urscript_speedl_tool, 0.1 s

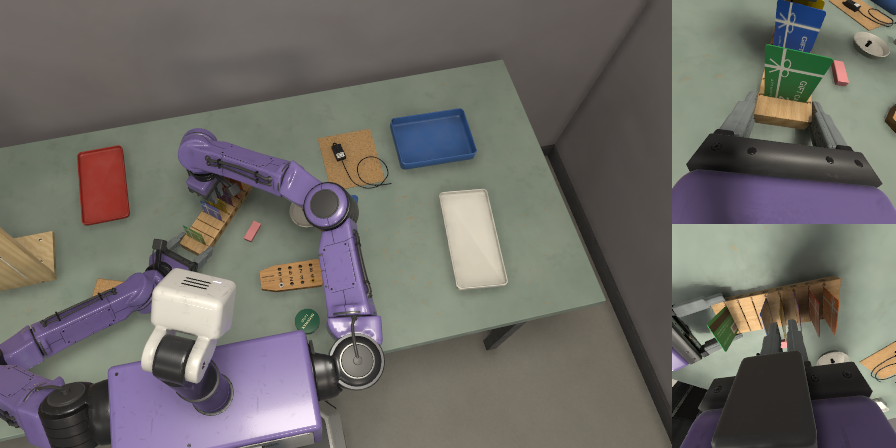R -270 1329 680, 0 100 0, 47 -1 88, 13. L -324 1414 579, 41 50 76, 88 0 -47, 70. Base. Camera 1438, 2 91 41, 100 -2 0

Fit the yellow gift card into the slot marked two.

speedl(in_tool([0.003, -0.006, 0.039, 0.00, 0.00, 0.00]), a=5) # right
rq_move(220) # right
speedl(in_tool([0.000, 0.000, 0.000, 0.00, 0.00, 0.00]), a=5) # left
rq_move(98) # left
set_base([0.000, 0.000, 0.00])
